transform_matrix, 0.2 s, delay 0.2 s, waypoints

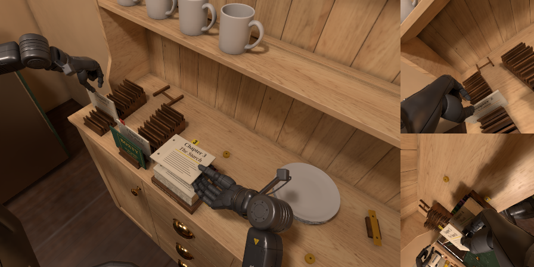R 479 -44 153, -12 99 7, 13 8 -99, 1, tips 15 38 125, 21 54 126, 4 53 124, -12 49 122, -28 50 109. L 420 442 162, 9 2 -100, -97 -21 -9, 5, tips 15 -33 125, 16 -61 126, 6 -44 74, -10 -41 66, -22 -39 59. Base. Camera 219 -300 726, 45 47 -76, 75 -66 3
right matrix: 0.985 0.128 -0.117 0.479 0.107 0.081 0.991 -0.044 0.136 -0.988 0.066 0.153; gripper: 0.001; thumb: 0.015 0.038 0.125; index: 0.021 0.054 0.126; middle: 0.004 0.053 0.124; ring: -0.012 0.049 0.122; little: -0.028 0.050 0.109
left matrix: 0.213 -0.973 0.086 0.420 -0.977 -0.212 0.016 0.442 0.002 -0.088 -0.996 0.162; gripper: 0.005; thumb: 0.015 -0.033 0.125; index: 0.016 -0.061 0.126; middle: 0.006 -0.044 0.074; ring: -0.010 -0.041 0.066; little: -0.022 -0.039 0.059
base: 0.000 0.000 0.000

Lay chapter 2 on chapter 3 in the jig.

right matrix: 0.985 0.128 -0.117 0.480 0.107 0.083 0.991 -0.046 0.136 -0.988 0.068 0.153; gripper: 0.000; thumb: 0.015 0.053 0.119; index: 0.020 0.044 0.123; middle: 0.004 0.051 0.124; ring: -0.013 0.047 0.121
left matrix: 0.213 -0.973 0.086 0.421 -0.977 -0.212 0.016 0.441 0.002 -0.088 -0.996 0.163; gripper: 0.004; thumb: 0.015 -0.033 0.124; middle: 0.006 -0.044 0.073; ring: -0.010 -0.041 0.065; little: -0.020 -0.039 0.059
base: 0.000 0.000 -0.001
